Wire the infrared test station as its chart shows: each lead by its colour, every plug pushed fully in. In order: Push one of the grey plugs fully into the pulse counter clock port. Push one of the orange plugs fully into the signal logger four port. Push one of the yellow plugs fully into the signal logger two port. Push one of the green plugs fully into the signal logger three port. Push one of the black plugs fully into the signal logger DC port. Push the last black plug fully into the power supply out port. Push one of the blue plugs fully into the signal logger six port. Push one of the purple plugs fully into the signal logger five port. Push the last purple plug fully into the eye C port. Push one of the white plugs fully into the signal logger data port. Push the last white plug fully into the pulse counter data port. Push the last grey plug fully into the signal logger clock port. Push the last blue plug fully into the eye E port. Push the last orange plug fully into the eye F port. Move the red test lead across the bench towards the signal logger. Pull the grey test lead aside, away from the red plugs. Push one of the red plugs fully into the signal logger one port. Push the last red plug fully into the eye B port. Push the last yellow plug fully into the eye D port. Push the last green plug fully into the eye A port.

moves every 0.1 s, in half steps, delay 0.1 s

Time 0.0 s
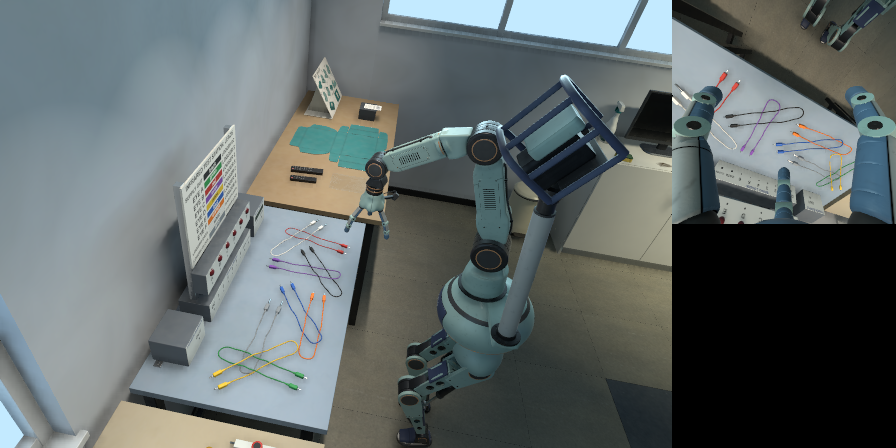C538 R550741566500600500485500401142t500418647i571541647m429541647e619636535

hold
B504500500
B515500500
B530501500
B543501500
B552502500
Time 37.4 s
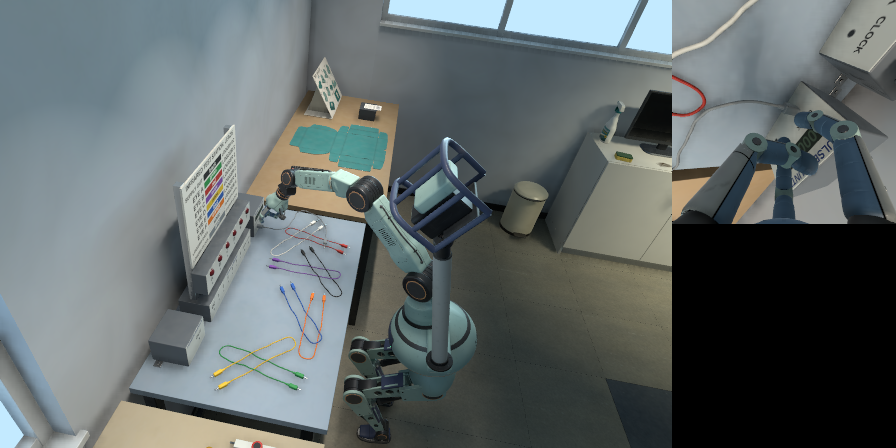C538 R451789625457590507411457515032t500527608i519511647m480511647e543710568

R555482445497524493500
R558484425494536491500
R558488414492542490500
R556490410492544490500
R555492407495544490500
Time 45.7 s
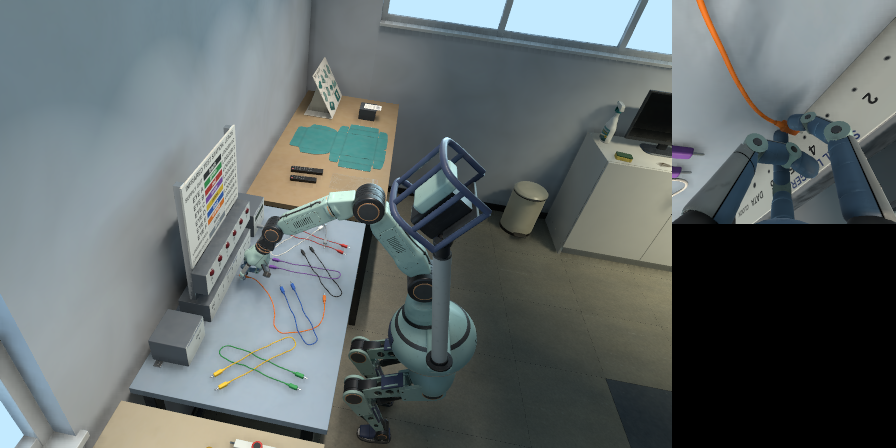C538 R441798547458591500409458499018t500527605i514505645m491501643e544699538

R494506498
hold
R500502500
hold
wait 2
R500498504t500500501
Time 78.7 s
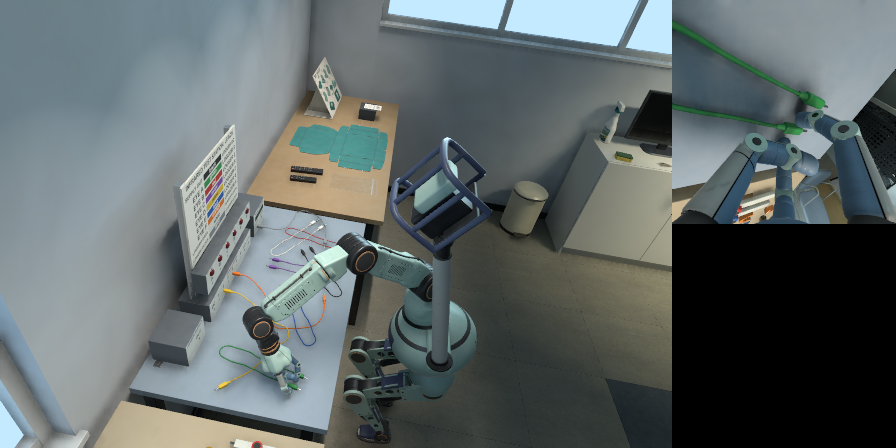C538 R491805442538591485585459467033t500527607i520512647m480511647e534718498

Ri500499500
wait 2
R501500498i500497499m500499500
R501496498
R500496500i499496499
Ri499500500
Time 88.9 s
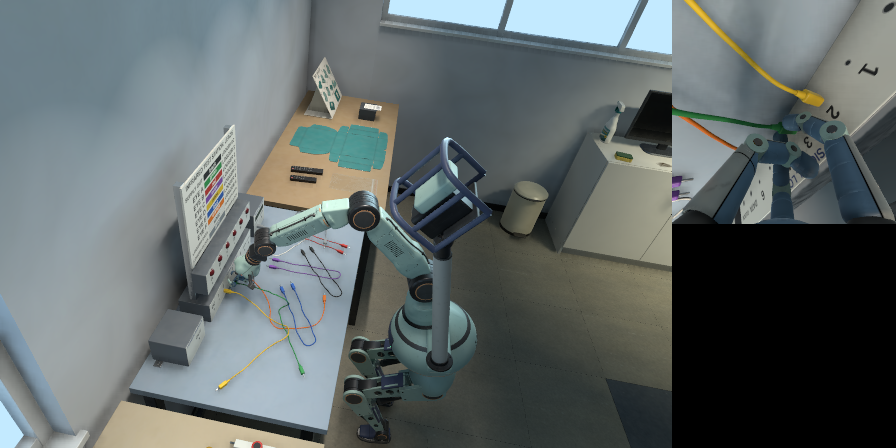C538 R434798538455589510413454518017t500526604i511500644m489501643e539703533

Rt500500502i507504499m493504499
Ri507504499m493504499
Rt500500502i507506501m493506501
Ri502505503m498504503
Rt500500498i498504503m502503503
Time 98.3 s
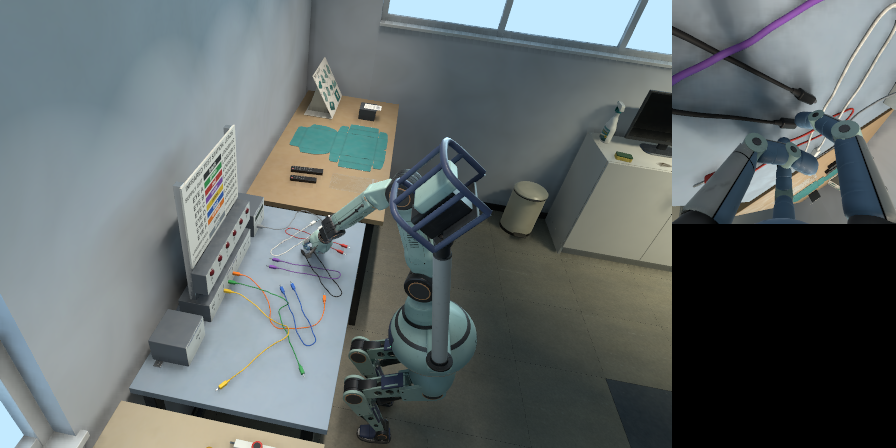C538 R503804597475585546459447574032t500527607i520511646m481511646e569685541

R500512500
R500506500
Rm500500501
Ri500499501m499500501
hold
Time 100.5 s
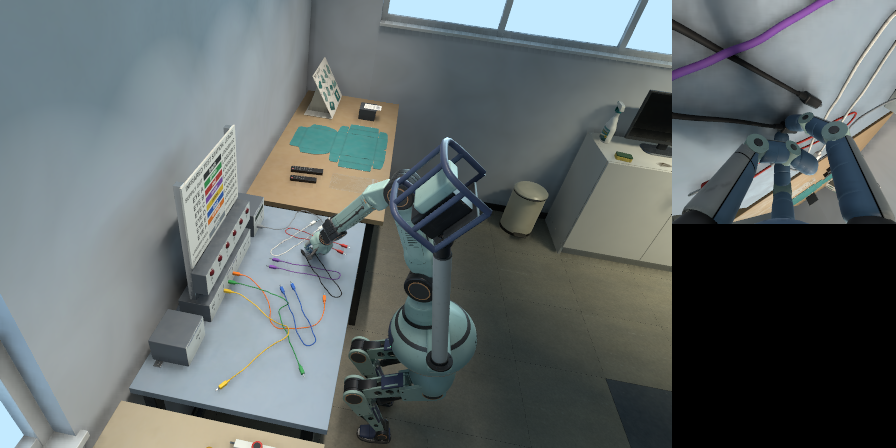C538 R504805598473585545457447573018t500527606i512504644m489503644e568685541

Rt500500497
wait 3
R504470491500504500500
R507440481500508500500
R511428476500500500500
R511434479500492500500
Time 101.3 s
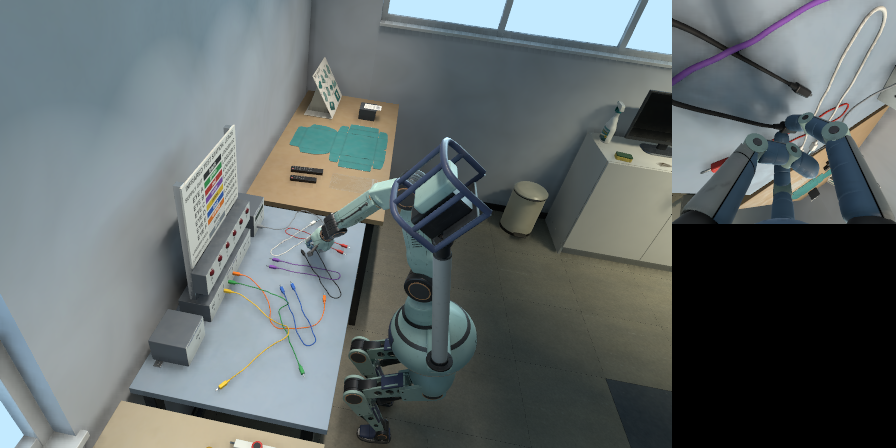C538 R505797595474585546459447574018t500527605i512503644m489503644e574683538

R508460488
R502486497500498500500
hold
hold
R503484495500498500500
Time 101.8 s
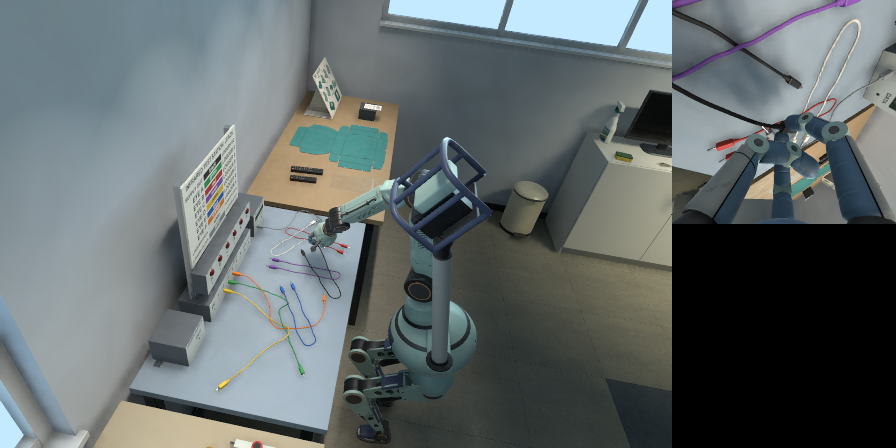C538 R506789593472585545456447573018t500527604i512503644m489503644e582680534

R505464489502494501500
R505452484502494504500
R505448484502496504500
R503448485502496501500
R501446484503494502500
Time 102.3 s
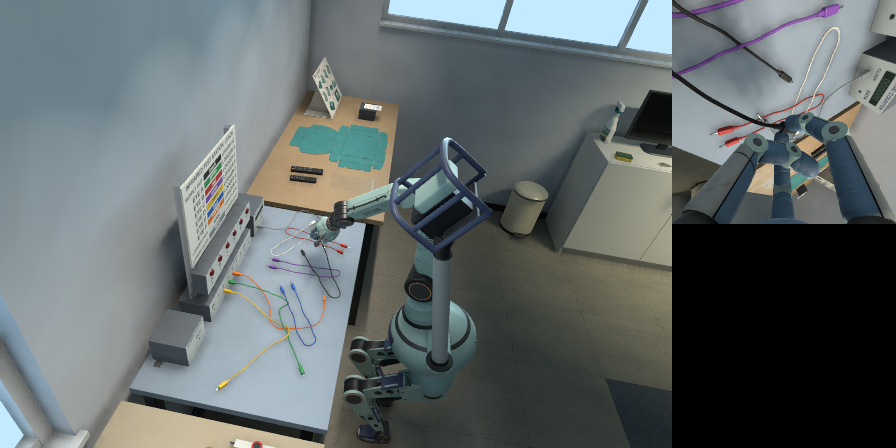C538 R507778589468583546455444570018t500527605i512503644m489503644e591679530

R500440481502492504500
R500434481502492504500
R501420477504492505500
R501408472506490506500
R501400469506488506500
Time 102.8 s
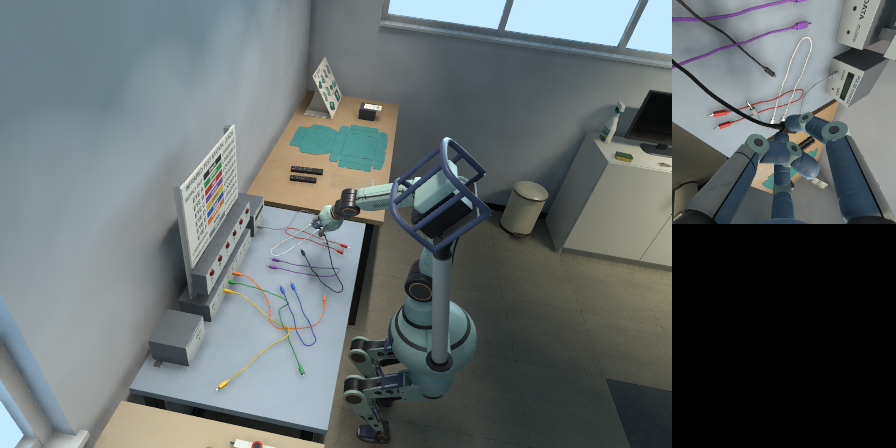C538 R507759583462580546452440564018t500527604i512503644m489503644e605678526

R501394469506488506500
R498392470507488507500
R495392471507490507500
R494394472507490507500
R492392476507490507500
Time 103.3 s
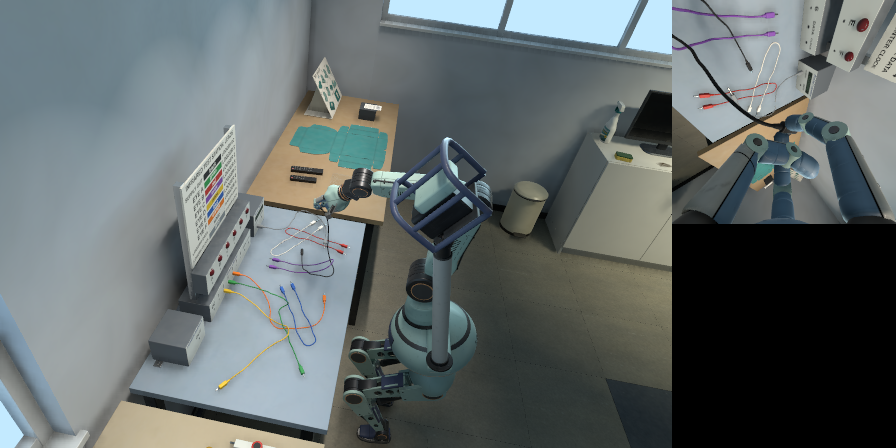C538 R507730575452574546449433555018t500527605i512503644m489503644e620680524

R492388478507490507500
R491388480507492507500
R490388482508492510500
R488390485509492508500
R489390488507492507500
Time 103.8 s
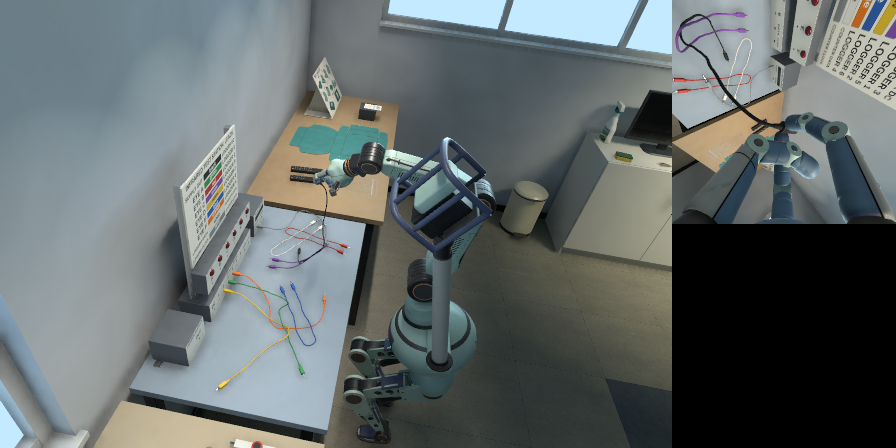C538 R504699569442567547450426545018t500527604i512503644m489503644e623680528

R488392490507494507500
R489396491507496504500
R490402494507496504500
R491414496506496506500
R491424499504498505500
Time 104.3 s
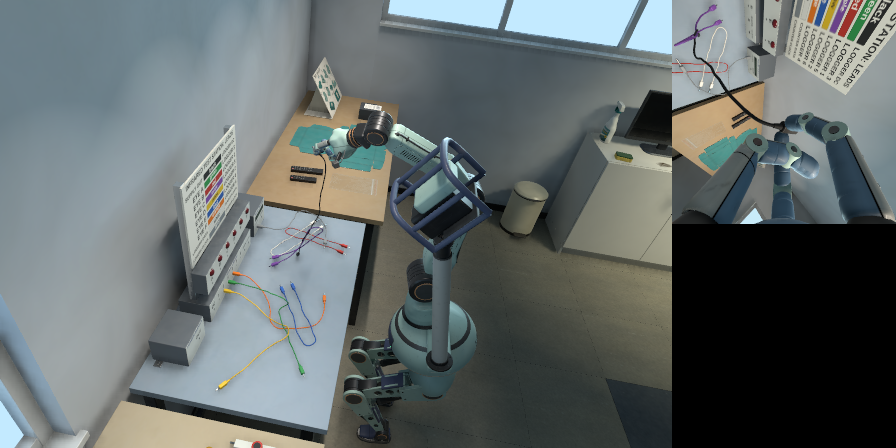C538 R502670567437561547452421538018t500527605i512503644m489503644e615679533

R491434499505498503500
R491442499
R494444501503500502500
R494448501502500504500
R493450500
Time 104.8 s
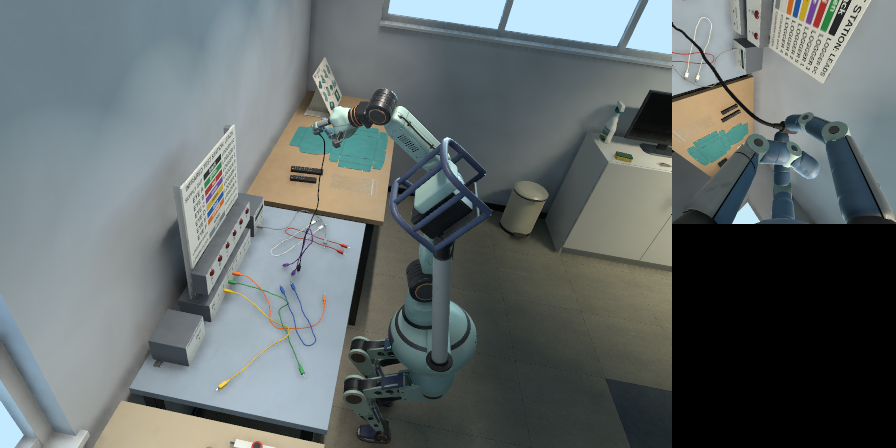C538 R500653566435559548453419535018t500527604i512503644m489503644e602678534

R494456498502500501500
R496474500
hold
hold
hold
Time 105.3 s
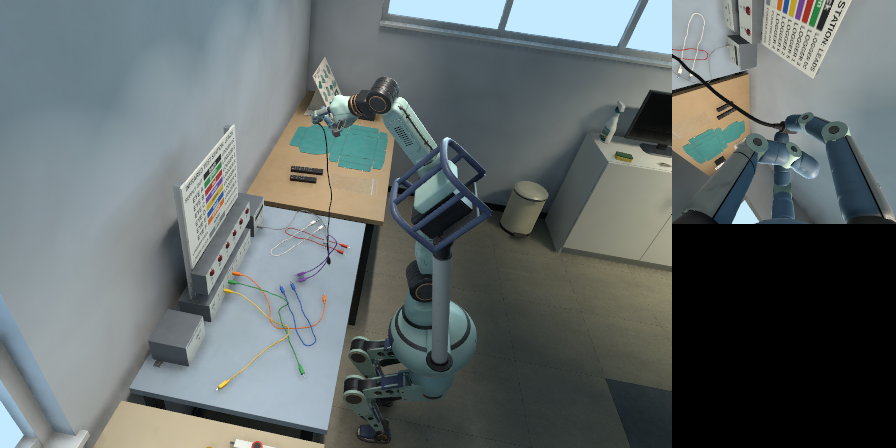C538 R499645566434558549454418534018t500527605i512503644m489503644e591679534

hold
hold
hold
hold
hold
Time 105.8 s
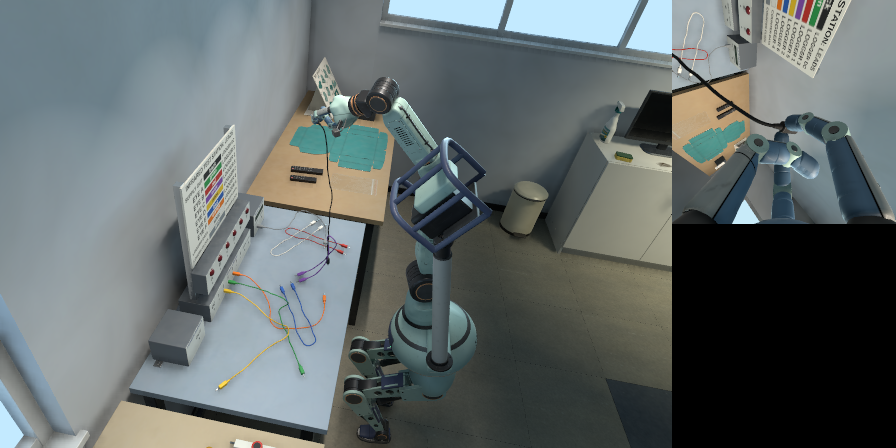C538 R499645566434558549454418534018t500527604i512503644m489503644e592679534

hold
hold
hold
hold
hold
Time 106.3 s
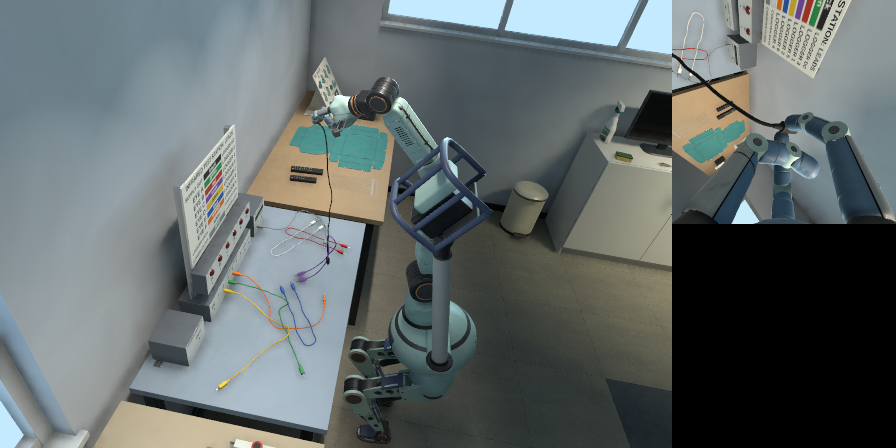C538 R499645566434558549454418534018t500527605i512503644m489503644e592679534

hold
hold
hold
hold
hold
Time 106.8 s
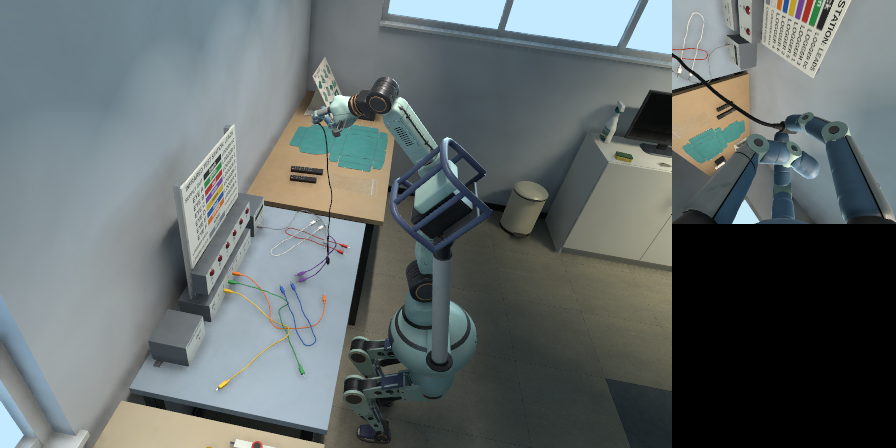C538 R499645566434558549454418534018t500527604i512503644m489503644e592679534

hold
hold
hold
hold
R502464501510492514500
R502430501519486529500
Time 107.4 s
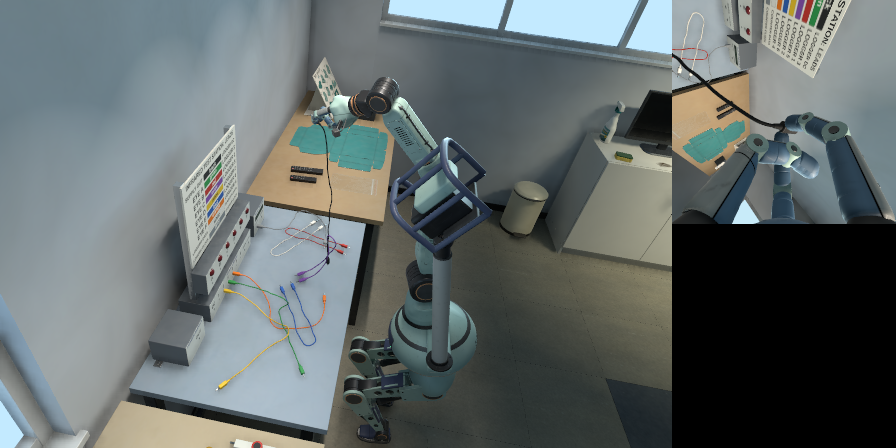C538 R499645566434558549454418534018t500527605i512503644m489503644e592679534

R503412502522482536500
R501410503523482538500
R501420503518484535500
R501436503515488529500
R502464501509494515500
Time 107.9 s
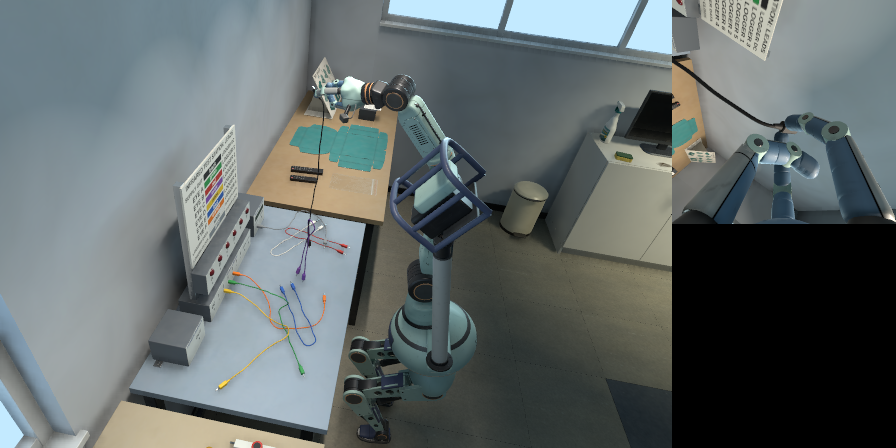C538 R499623567415526545478403512018t500527604i512503644m489503644e601678532

R500488500503496507500
hold
hold
hold
hold
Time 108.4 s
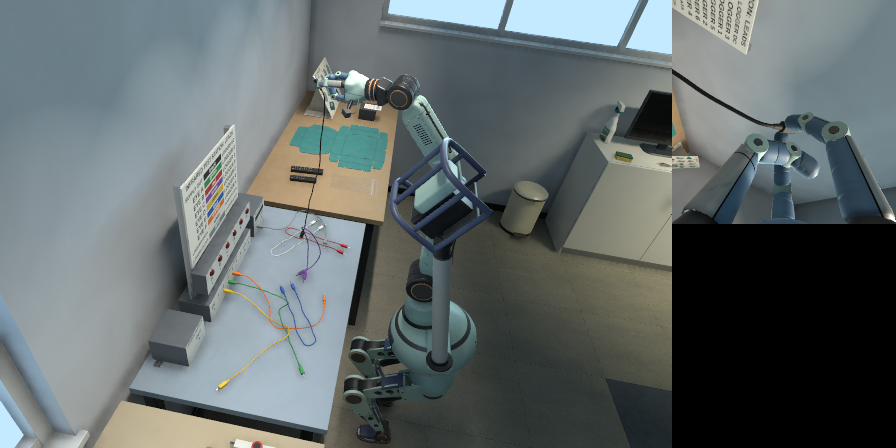C538 R499618567412518543484402508018t500527605i512503644m489503644e603678529

hold
hold
hold
hold
hold
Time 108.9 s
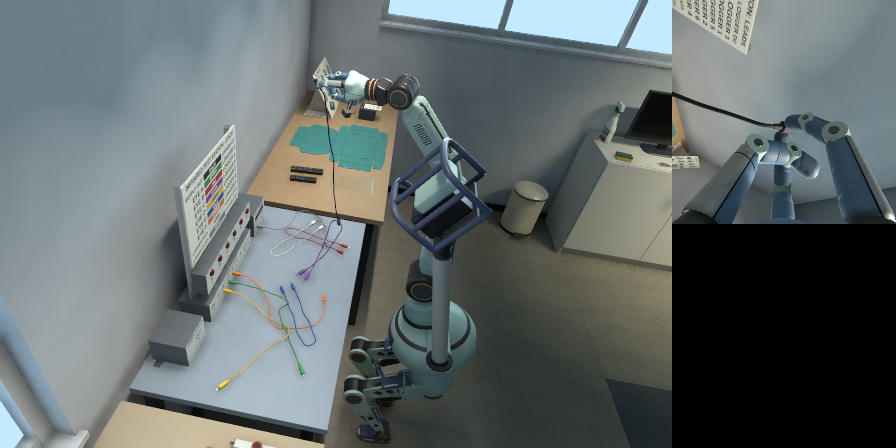C538 R499618567412517543484402508018t500527604i512503644m489503644e603678529

hold
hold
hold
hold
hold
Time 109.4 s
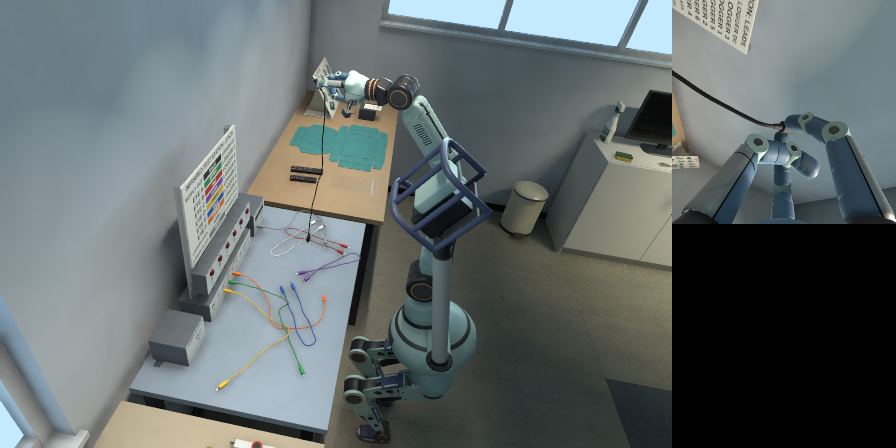C538 R499618567412517543484402508018t500527605i512503644m489503644e603678529

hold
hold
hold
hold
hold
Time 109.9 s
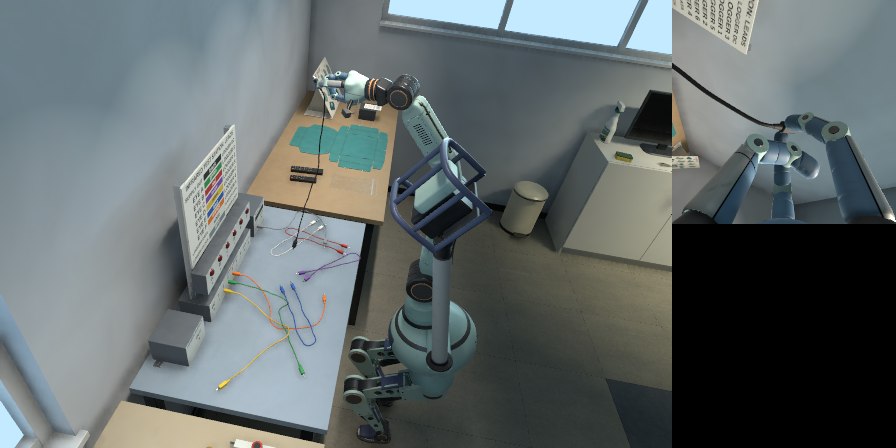C538 R499618567412518543484402508018t500527604i512503644m489503644e603678529

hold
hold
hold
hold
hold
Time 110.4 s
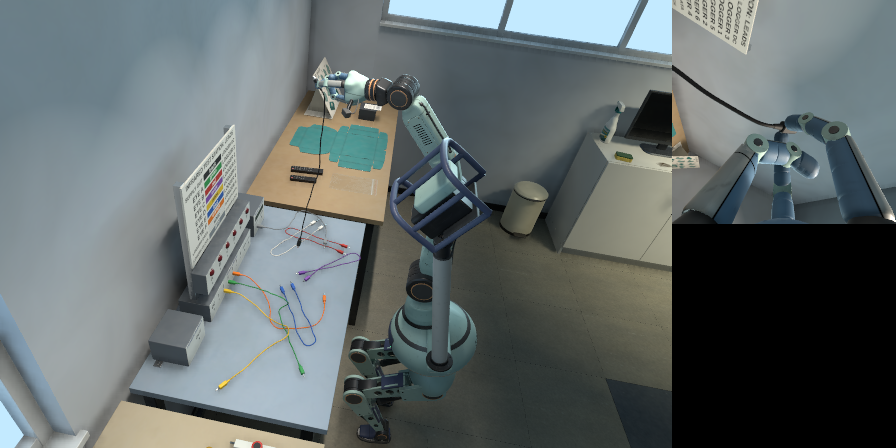C538 R499618567412517543484402508018t500527605i512503644m489503644e603678529

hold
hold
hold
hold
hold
